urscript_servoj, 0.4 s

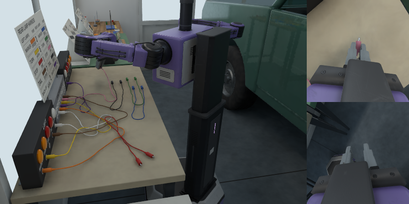R joints 94 110 93 136 -72 -87 53, 399 -410 119, 42 0 -91, -1 -100 0, 30. L joints 105 44 72 110 -88 -81 95, 570 146 89, 50 1 -87, 1 -100 0, 12. Torso joints 712. Base. Camera -648 1110 626, 56 -69 -46, -78 -63 0
servoj([1.6415, 1.9207, 1.6184, 2.3689, -1.2590, -1.5140, 0.9197]) # right
rq_move(173) # right
servoj([1.8269, 0.7662, 1.2633, 1.9131, -1.5351, -1.4136, 1.6644]) # left
rq_move(223) # left
set_torso([0.712])
set_base([0.000, 0.000, 0.0000])

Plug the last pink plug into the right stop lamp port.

servoj([1.6415, 1.9202, 1.6187, 2.3685, -1.2579, -1.5144, 0.9197]) # right
servoj([1.8356, 0.6432, 1.2287, 1.6724, -1.4575, -1.5323, 1.9217]) # left
rq_move(255) # left
set_base([0.000, 0.000, -0.0003])
